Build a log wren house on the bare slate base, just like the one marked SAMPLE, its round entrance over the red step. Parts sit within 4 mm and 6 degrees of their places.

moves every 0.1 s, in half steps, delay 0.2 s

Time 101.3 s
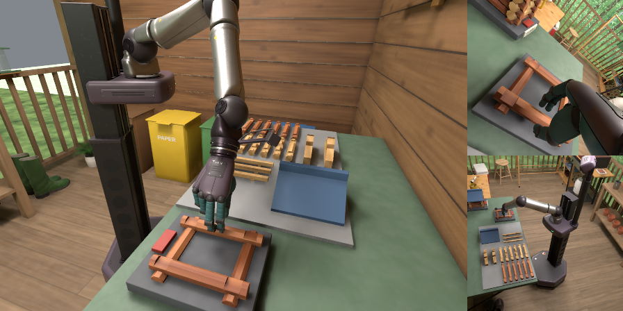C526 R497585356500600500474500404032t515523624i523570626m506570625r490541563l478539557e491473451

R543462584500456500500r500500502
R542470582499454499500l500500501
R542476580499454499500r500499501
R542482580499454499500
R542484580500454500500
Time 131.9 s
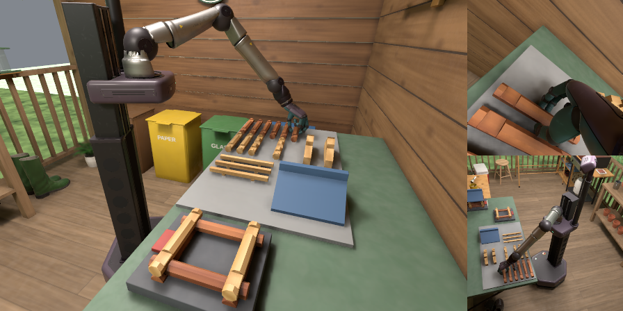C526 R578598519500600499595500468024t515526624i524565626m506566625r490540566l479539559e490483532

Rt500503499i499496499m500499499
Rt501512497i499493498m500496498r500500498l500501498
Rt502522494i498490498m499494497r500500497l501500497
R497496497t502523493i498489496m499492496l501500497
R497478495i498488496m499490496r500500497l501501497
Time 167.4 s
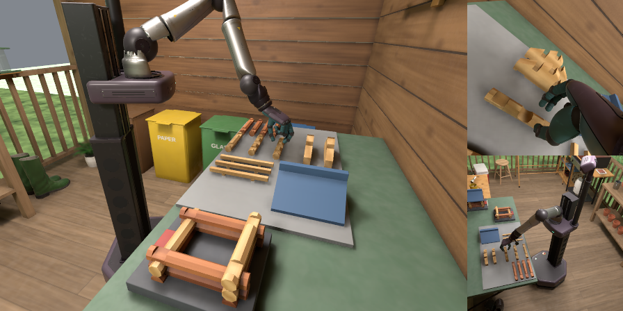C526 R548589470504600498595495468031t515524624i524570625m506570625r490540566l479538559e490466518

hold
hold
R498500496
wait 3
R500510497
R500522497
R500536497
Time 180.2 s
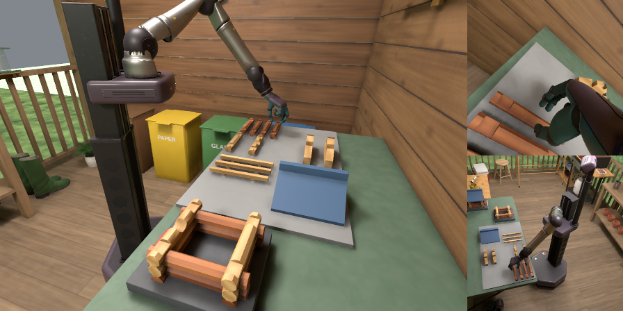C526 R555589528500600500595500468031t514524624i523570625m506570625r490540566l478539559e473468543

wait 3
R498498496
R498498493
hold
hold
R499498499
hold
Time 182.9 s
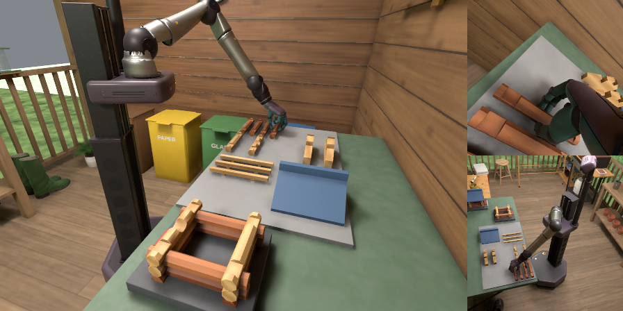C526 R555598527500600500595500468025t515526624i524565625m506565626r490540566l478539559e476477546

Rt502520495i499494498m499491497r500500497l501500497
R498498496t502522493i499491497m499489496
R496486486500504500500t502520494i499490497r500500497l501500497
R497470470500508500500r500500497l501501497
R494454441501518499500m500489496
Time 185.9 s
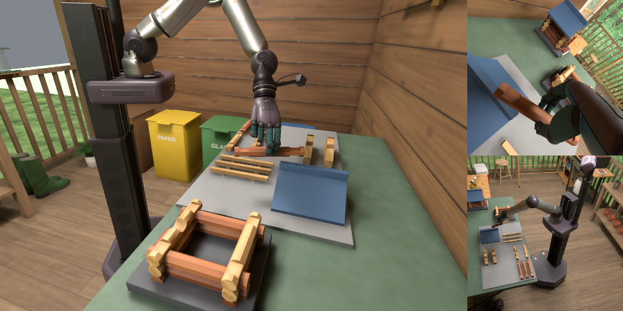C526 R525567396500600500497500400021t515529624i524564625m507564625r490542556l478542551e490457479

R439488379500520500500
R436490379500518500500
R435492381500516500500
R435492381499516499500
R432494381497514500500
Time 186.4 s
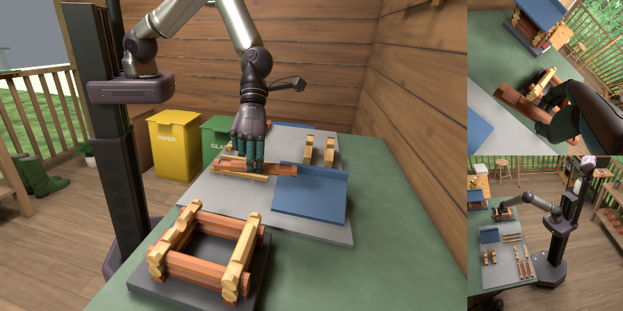C526 R512565369500600501482501402021t515529624i524564625m507564625r490542556l478542551e487459460

R431498382497514500500e467528407
R429504384500512500500e462532405
R428510385500510500500
R430524392500508500500
R436538403499506499500
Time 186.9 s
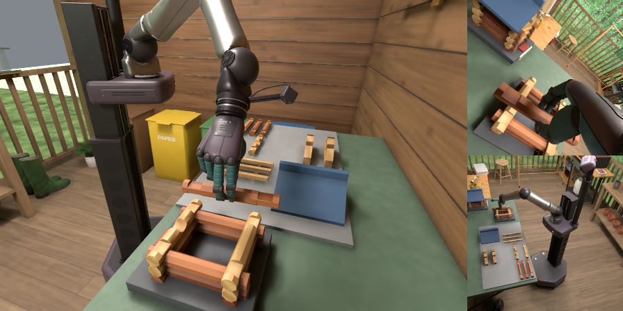C526 R497565342500600500472500404021t515529624i524564625m507564625r490542556l478542551e480466439

R452548431
R469548457
R486534482
R494516495
hold
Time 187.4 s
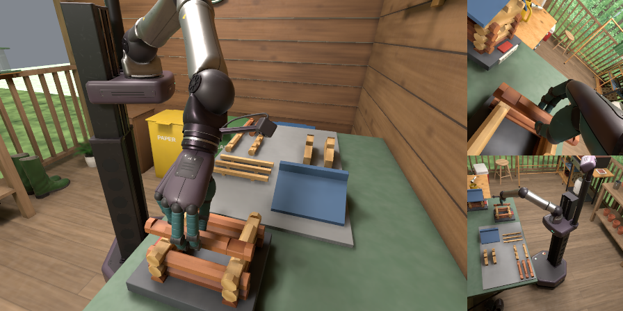C526 R486574325500600500468500405021t515529624i524564625m507564625r490542556l478542551e475477426

hold
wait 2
R497498503t501519494i498490497m499488495r500501500
R498498506
R498496506
hold
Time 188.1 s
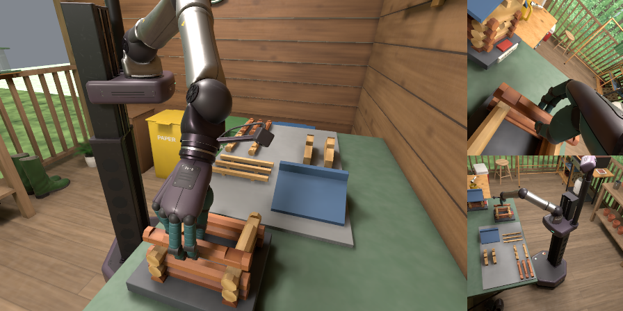C526 R486575324500600500468500405021t515529624i524564625m506564625r490542556l478542551e475478426

hold
hold
R497506503501498501500
R496512502500496503500
R497520500500496503500
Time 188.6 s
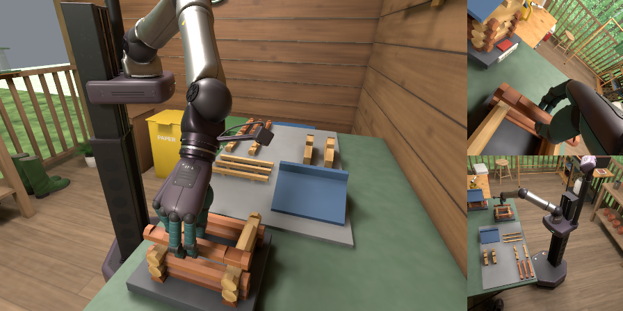C526 R486576325500600500469500405021t515528624i523564625m506564625r490543556l478542551e475478426

R499522501
R499522501
R499520501
R499512501
hold
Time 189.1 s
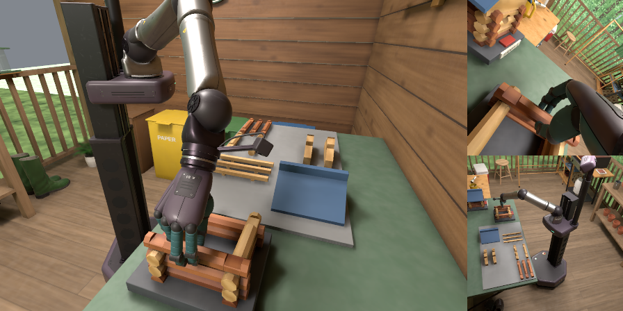C526 R486581325498600500470500404021t515528624i523564625m506564625r490543556l478542551e476481425

hold
Rt500515496i499493498m500491497
Rt500505499i500498499m500497499
Rt500499500i500501500m500501500
Rt500497500i500503500m500503500
Rt500497500i500504500m500504500
hold
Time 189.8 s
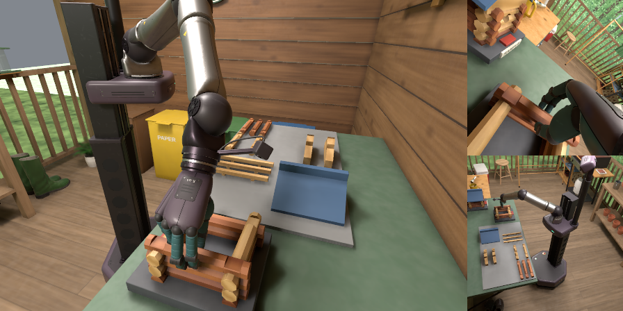C526 R486581325499600500470500405025t515526624i523566625m506565625r490543556l478542551e476482425

Rm500503500r500499502l500499501
Rr500498504l501498505
R499494501r500499503l500499504
R499476501r500499506l501498504
R500454506i500501500l500499504
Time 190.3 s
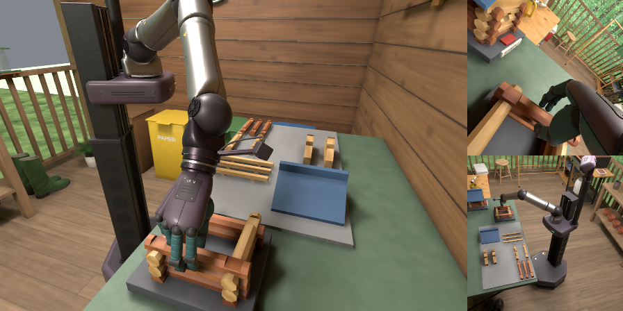C526 R486581325499600500470500405030t515524624i524569625m506570625r490541560l478540555e476482425

R512434526500498500500r500499505l501500504
R524426551r500500502
R542438582500496500500r500500502
R553458606500494500500l500500501
R558478618500490500500
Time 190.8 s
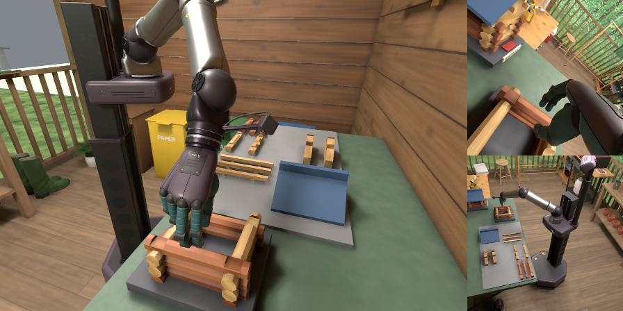C526 R491568334499600500472500404031t515524624i524570625m506570625r490540566l479540559e478471433

R560490622500490500500
R557496623501488501500
R557500625501488501500
R554502626500486500500
R555504628501484499500
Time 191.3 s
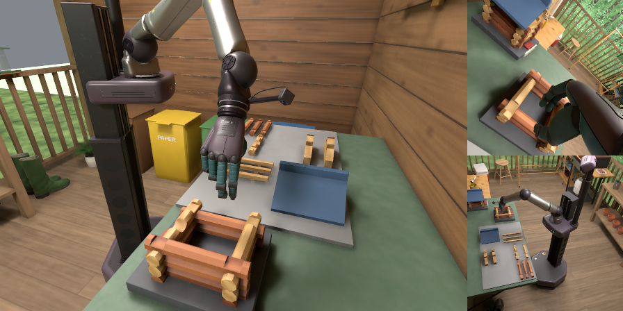C526 R503566358498600500479500402031t515524624i524570625m506570625r490540566l478539560e486461454

R553504627501482499500
R553506627501482501500
R550508627500480500500e507484589
R549510629500478500500
R546510629501476499500
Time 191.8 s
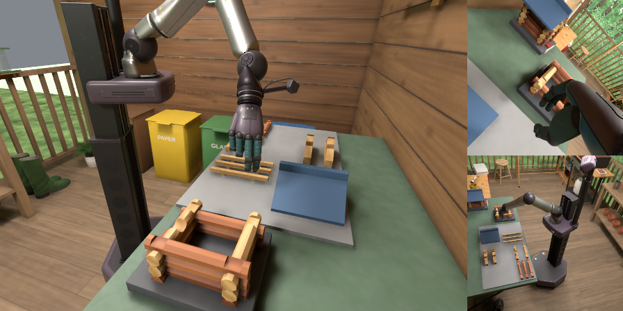C526 R517568389499600500494500400031t515524624i524570625m506570625r490540566l478539560e490457475

R546510629501476501500
R543512629501474501500
R540512629500472500500
R538512629501472499500
R536512631501470499500
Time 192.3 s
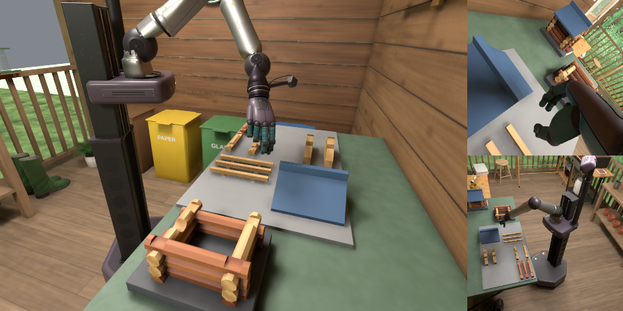C526 R527571418499600500514500401031t515524624i524570625m506570625r490540566l478539560e489455495

R533514631501470499500
R531514631500468500500
R529514633500468500500
R528514631501466501500
R527514633503464500500
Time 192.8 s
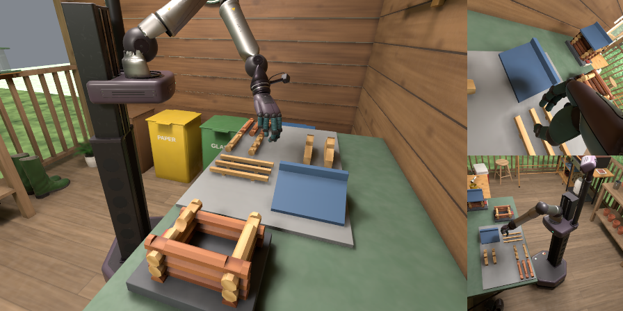C526 R534574444499600499535500406031t515524624i524570625m506570625r490540566l478539560e484456515

R522516632501464499500
R521518633501462499500
R518518634500462500500
R517518632500460500500
R514518632501460499500
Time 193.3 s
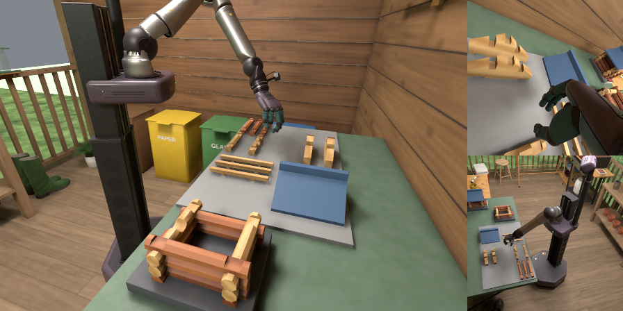C526 R540577474499600500560500420031t515524624i524570625m506570625r490540566l478539560e477458530

R511520633501460499500
R510520634501460499500
R508522633500458500500
R507522631501458501500
R504526629501458501500
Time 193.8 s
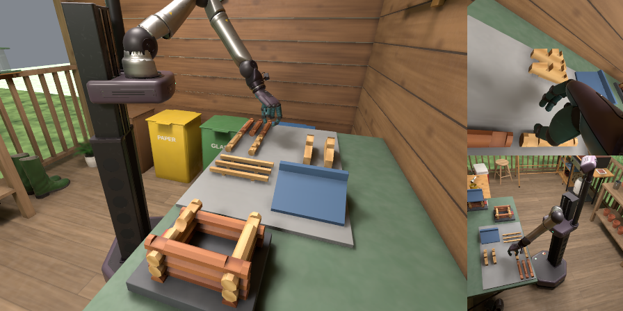C526 R543582504500600499581500442031t515524624i524570625m506570625r490540566l478539560e469462543

R502526622501462499500
R500526599501468499500
R499522574501478499500
R500514540501488499500
R498506517
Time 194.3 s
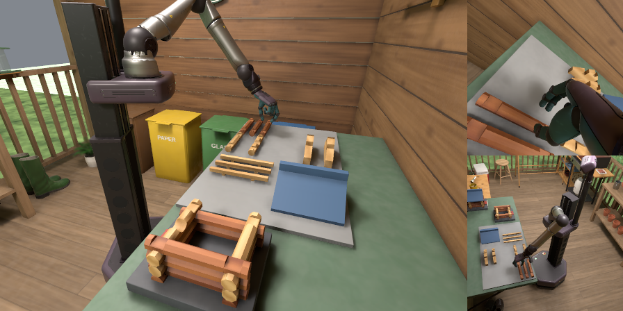C526 R544588529500600500594500466031t515524624i524570625m506570625r490540566l478539560e464467550

hold
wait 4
R498498496
R498498493
hold
hold
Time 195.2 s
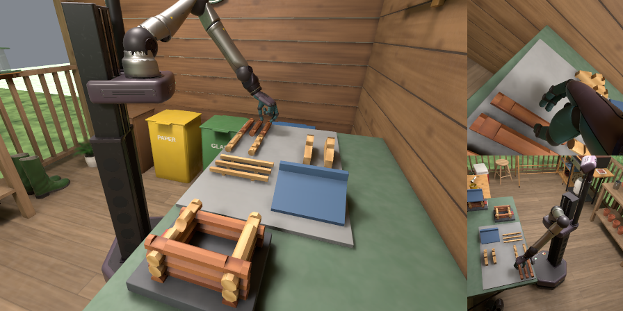C526 R544589531500600500595500468031t515524624i524570625m506570625r490540566l478539560e464468551

hold
R499510499
R497524497
R497536497
R497542497
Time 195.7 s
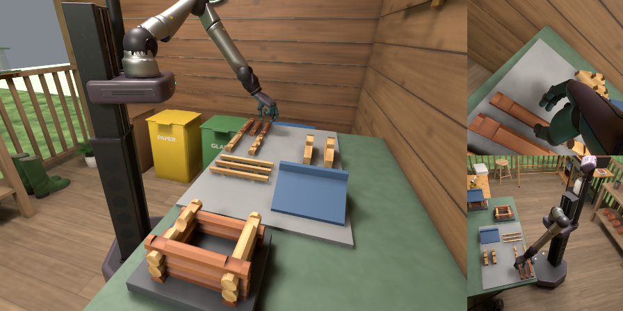C526 R544590531500600500595500468031t515524624i524570625m506570625r490540566l478539560e464469551

R499538499
R499530499
R500516497
R499506499
hold
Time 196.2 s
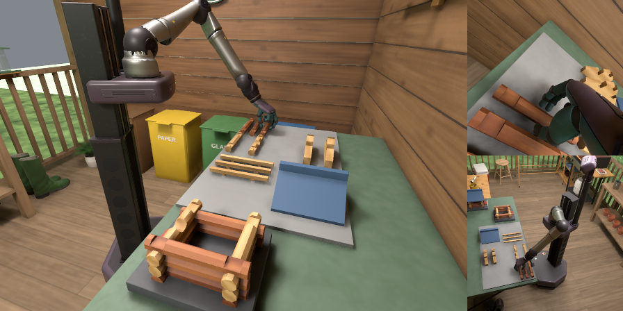C526 R544598531500600500595500468031t515524624i524570625m506570625r490540566l478539560e466476554

hold
hold
Rt500505500i500497500m500495500
hold
Ri500496500m500495500
Rt500499500i500496500m500501500
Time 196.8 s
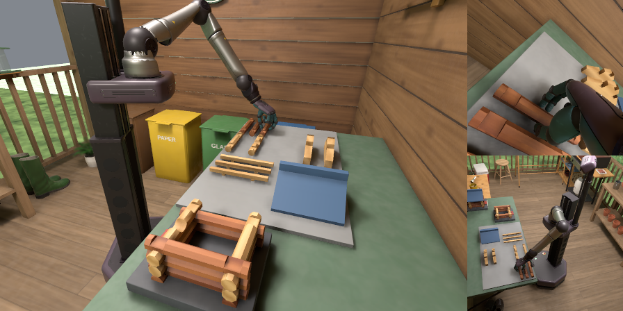C526 R544598531500600500595500468025t515527624i524568625m506566625r490540566l478539560e466477554

Rm500501500
Rt500501500i500501501m500499500
Rt501511498i500498500m500495499r500500499l500500499
Rt501518495i499494498m500491497r500500497l501500497
R498496496t502522493i499490497m499489496
R498480493r500500497l501501497
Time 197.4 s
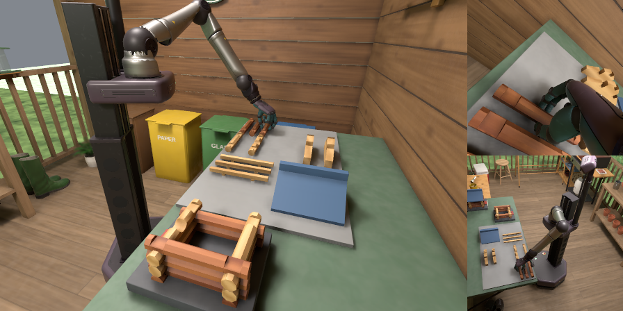C526 R544598531500600500595500468022t515529624i524566626m507566625r490540565l478539558e466477554

R496458486500502500500i499489497m499488496r500500497l501500498
R489434464500510500500l500500498
R482420439501520501500r500500497l500500498
R475418414501530501500
R471428397500536500500i498490497m500489495r500501497l500501498
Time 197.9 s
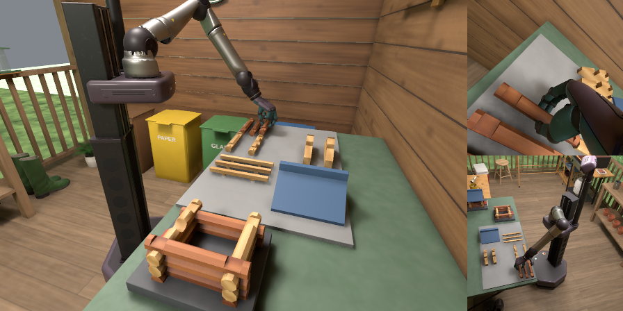C526 R543589526500600500593500463021t515529624i524565625m506565626r490540561l479540555e464468550

R468440386500540500500e493448462
R467450380500544500500e502456462
R467458377500546500500t501521493r500501498l500501498
R466466379499546501500
R466470379499546501500
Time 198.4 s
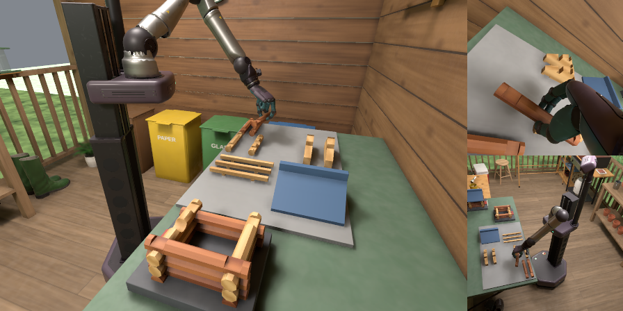C526 R537576504500600500579500439021t516529624i523565625m507565625r490541558l478541553e463456542

R466474379500546500500r499501499
R466476376500546500500
R464480375500546500500
R464482372500544500500
R464484372500544500500
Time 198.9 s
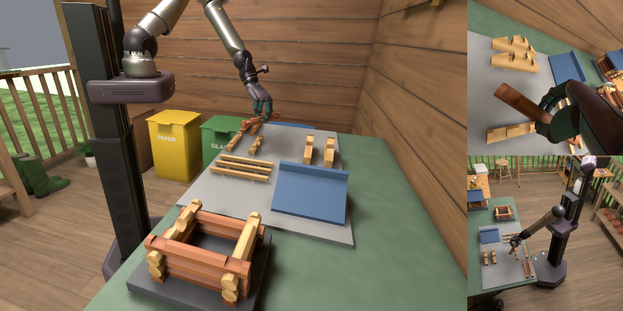C526 R529570475500600500550500414021t515529624i523565625m507565625r490542556l478542551e468451533

R465486370500544500500
R464488369499542501500
R464488369499540501500
R462490371500538500500e542502425
R462494371500536500500e540502418
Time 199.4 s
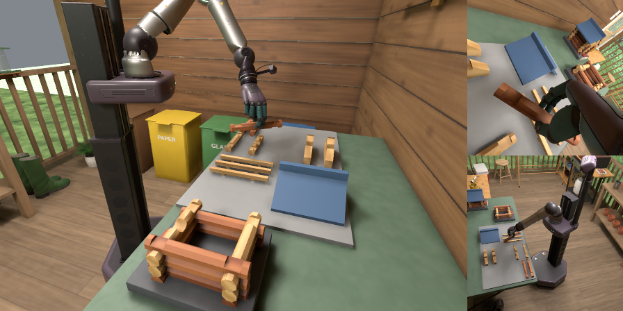C526 R521567446500600500519500402021t515529624i523565625m507565625r490542556l478542551e477451520

R464496369500534500500e539506414
R464496369499532499500e537510413
R464496369499530499500
R462498371500526500500
R462502371500524500500
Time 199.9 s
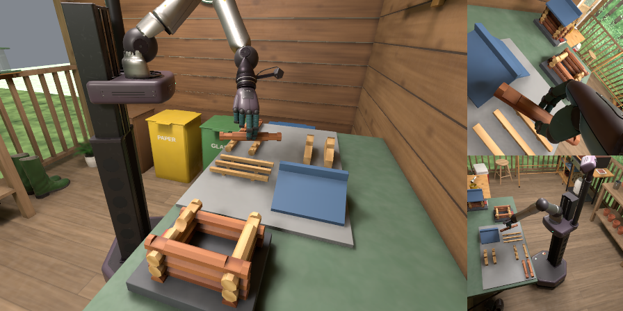C526 R514566420500600500496500400021t515529624i523565625m507565625r490542556l478542551e485452501

R462502371500522500500
R462504371499520501500
R464506372499516499500
R464508372499514499500
R463510373499512499500
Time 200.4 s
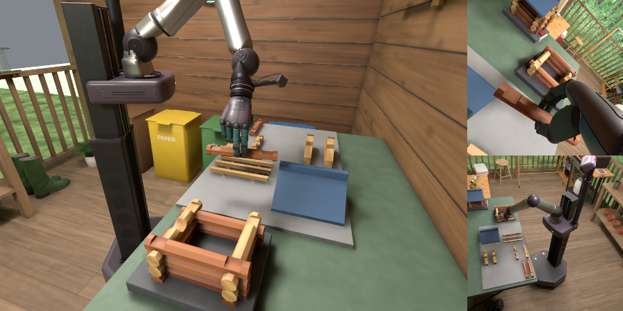C526 R507567392500600501478500402021t515529624i523565625m507565625r490542556l478542551e490456479

R463512373500512500500
R464518377500510500500
R466524384
R473528410499504499500
R481528437
